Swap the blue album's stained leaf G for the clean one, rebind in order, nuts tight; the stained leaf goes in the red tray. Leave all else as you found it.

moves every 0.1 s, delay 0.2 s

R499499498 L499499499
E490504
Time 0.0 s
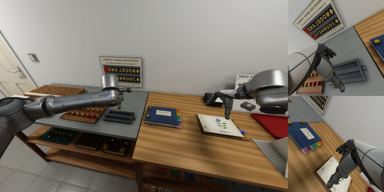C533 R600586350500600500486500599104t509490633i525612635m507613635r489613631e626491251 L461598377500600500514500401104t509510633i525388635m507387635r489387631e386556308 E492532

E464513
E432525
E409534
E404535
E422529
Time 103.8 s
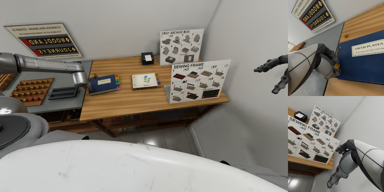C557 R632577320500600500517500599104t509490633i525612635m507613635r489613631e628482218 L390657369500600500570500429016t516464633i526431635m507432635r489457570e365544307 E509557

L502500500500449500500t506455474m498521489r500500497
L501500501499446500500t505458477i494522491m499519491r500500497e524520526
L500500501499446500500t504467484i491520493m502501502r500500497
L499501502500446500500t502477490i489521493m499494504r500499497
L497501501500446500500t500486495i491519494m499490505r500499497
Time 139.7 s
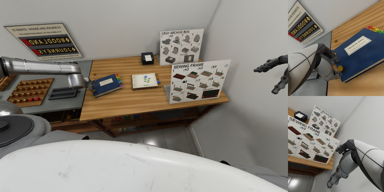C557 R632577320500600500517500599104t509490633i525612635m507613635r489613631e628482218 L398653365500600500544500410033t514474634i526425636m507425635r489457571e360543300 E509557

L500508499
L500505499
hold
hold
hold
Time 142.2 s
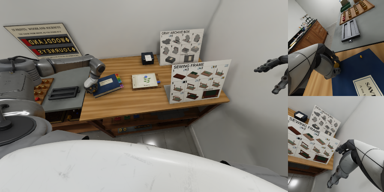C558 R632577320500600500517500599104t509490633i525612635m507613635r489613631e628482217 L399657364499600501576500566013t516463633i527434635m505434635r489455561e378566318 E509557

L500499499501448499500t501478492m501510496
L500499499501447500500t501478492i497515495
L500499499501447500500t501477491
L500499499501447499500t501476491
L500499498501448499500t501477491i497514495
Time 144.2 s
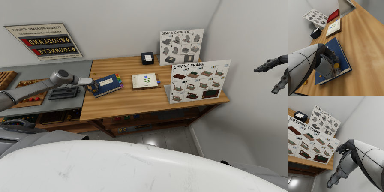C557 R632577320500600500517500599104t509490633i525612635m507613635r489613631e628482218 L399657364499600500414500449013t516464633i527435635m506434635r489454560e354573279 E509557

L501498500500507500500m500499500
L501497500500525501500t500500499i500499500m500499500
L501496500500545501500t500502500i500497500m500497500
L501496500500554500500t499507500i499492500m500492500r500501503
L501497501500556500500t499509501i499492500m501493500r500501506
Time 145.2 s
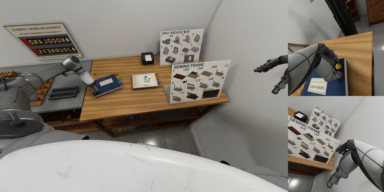C557 R632577320500600500517500599104t509490633i525612635m507613635r489613631e628482218 L399655364501600501429500570034t514474634i526424636m507425635r489455567e370578304 E509557

L501499499500556501500
L501500499499556502500
L501501498499556502500
L500502498500556502500
L500503498500553501500
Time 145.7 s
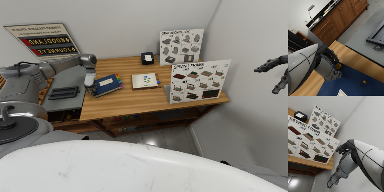C557 R632577320500600500517500599104t509490633i525612635m507613635r489613631e628482218 L400656364501600501535499594033t514474634i526424636m507425635r489457571e380571318 E509557

L500502499500533501500
L500500499500512501500
hold
hold
hold
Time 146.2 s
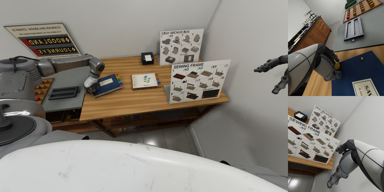C557 R632577320500600500517500599104t509490633i525612635m507613635r489613631e628482218 L400657364500600501576500564033t514474634i526424636m507425635r489457571e378567319 E509557

hold
L500500498t500498500i500502500m500501500
L500502498500499499500t501495500i500506500m500504500
Lt501492500m500508500
Lt501496500i500506500m500504500
L499500499t501496500i500506500m500504500
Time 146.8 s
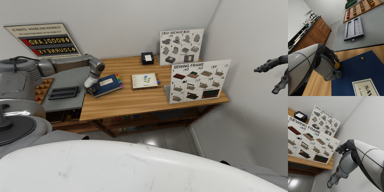C557 R632577320500600500517500599104t509490633i525612635m507613635r489613631e628482218 L400657364500600500576500565030t515472634i526427636m507426635r489457571e379567319 E509557

Lt501496500i500501500m500499500
Lt501495500
L500500499500496500500t501491498i499508498m500504499
L500500499500479500500t503473489i497518494m499514494r500499497
L500500500500460500500t505458478i496526490m499522490r500500497
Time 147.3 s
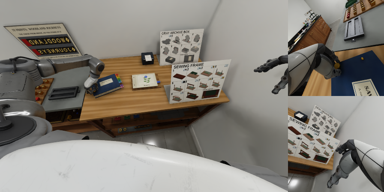C557 R632577320500600500517500599104t509490633i525612635m507613635r489613631e628482218 L400657364501600500576499565021t516467635i526430636m507430635r489457571e378567319 E509557

L499500500499450500500t505460478i495526489m499518491r500500497
L499499499500448499500t503468485i495522491m500513494r500500497
L499499498501448499500t503470486i494521492r500500497
L500499499501449499500t502477490i497517494m501515494r500500497
L501499499500449499500t501480492i497513495m500514495r500499497
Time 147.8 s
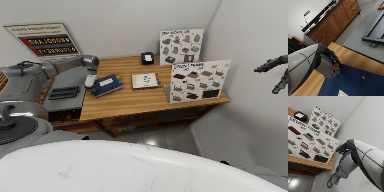C557 R632577320500600500517500599104t509490633i525612635m507613635r489613631e628482217 L399657364500600500516500599013t517461633i526433636m505431635r489456568e380573318 E509557

L501499500501448500500t500484493i500499500r500499497
L501500500501448500500t500485494i500503499m498520492r500499497
L500500501501449500500t501485494m498518493r500499497
L500499500501449500500t500487495m499509496
L499498499502449499500t498511504i501492502m500492504r500502510
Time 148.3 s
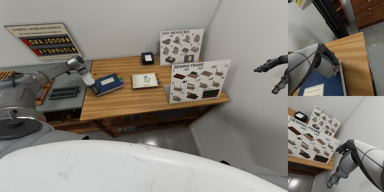C557 R632577320500600500517500599104t509490633i525612635m507613635r489613631e628482218 L399658364500600499428500569000t518453630i524443632m507437633r489455563e373579308 E509557

L499498497502449499500i501493502m501489505
L499498497501451500500t498511504m500490505
L500497498501464499500m500495503
L500497499502477499500
L500496499501486500500
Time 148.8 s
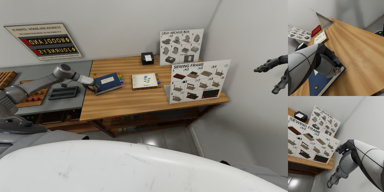C557 R632577320500600500517500599104t509490633i525612635m507613635r489613631e628482218 L399657364500600499402500482011t517462634i526436635m507433636r489457571e359577286 E509557

L500495500501492500500m500502500
L500494500501497500500m500504499
L500494499m499505498
L500496498m499506497
Lm499506497
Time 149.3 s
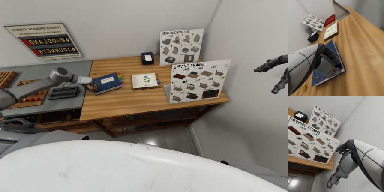C557 R632577320500600500517500599104t509490633i525612635m507613635r489613631e628482218 L399655364501600500410501457015t516464635i526436635m508430638r489457572e355573280 E509557

Lm500505497
L500499499i500499501m500503498
L500498499500501500500t499504500i500495501m500498499
L500497499500502501500t499507499i500492500m499493499
L500496499500503501500t499509500i500491500m499488500
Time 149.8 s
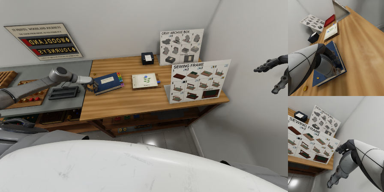C557 R632577320500600500517500599104t509490633i525612635m507613635r489613631e628482218 L399654364501600500409501458013t516464635i526435636m507436635r489457572e355573280 E509557

L501496500500504500500m499489500
L501501500500519500500m500494501
L501506499500539500500m501500501
L501505500500551500500
L501501501500555501500
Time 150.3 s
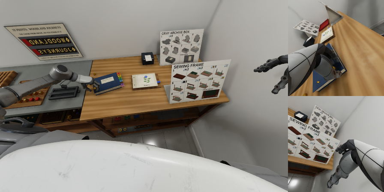C557 R632577320500600500517500599104t509490633i525612635m507613635r489613631e628482219 L399654364500600500402500479033t515473635i526425636m506423635r489457572e356574283 E509557

L502498500500555501500
L502497499499555501500
L502497499499555501500
L502498499499555501500
L504498500499556501500
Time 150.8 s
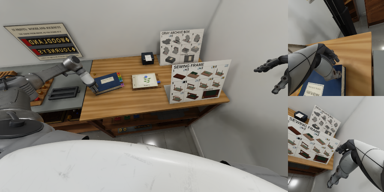C557 R632577320500600500517500599104t509490633i525612635m507613635r489613631e628482218 L399655364501600501430500571033t515474635i526425636m507425635r489457572e370578305 E509557

L503499501499555501500
L504499500500555501500t500501500
L504498499500556501500t500503500
L503498498500556501500
L502499498500556500500t499505500
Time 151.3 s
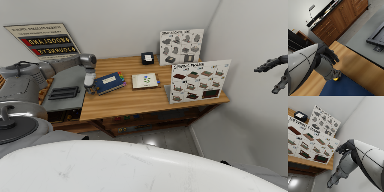C557 R632577320500600500517500599104t509490633i525612635m507613635r489613631e628482218 L399655364500600501524499597030t515471634i526425636m507425635r489457572e379572317 E509557

L502499498499556500500t499505500
L502499498499555501500
L502499498500555501500
L502499498500556500500t499506501
L501500497500556500500
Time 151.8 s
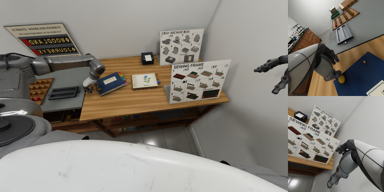C557 R632577320500600500517500599104t509490633i525612635m507613635r489613631e628482218 L399655364500600500595500530030t515471633i526425636m507425635r489457572e376563318 E509557

L500500497500555500500t500501501
L500499497500555499500t500498500
L500499498500555499500
L500500498501555499500t500498500
L499501498501555499500
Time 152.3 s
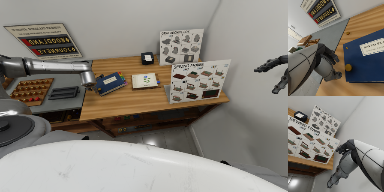C557 R632577320500600500517500599104t509490633i525612635m507613635r489613631e628482218 L400655364500600499575500433034t514475634i526425636m507425635r489457572e366551308 E509557

L499502497500555499500t500499500
L500504498500555499500e497481493
L499502499501539499500e502485502
L499499500501516499500
hold
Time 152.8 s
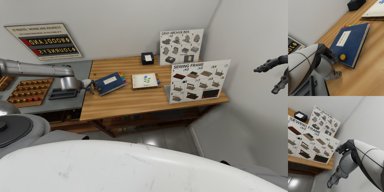C557 R632577320500600500517500599104t509490633i525612635m507613635r489613631e628482218 L399657364499600499485499401033t515474634i526425636m507425635r489457572e359541297 E509557

L501499498500500499500
hold
hold
hold
hold
